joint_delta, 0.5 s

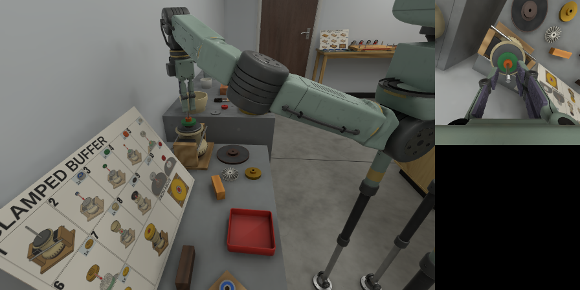R joints -12 110 81 70 74 105 90, 756 -249 219, 0 0 -100, -48 88 0, 35. Torso joints 612. Camera 620 438 470, 4 -85 -52, -100 -3 -4

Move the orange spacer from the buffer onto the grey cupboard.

R482467516548518463482500
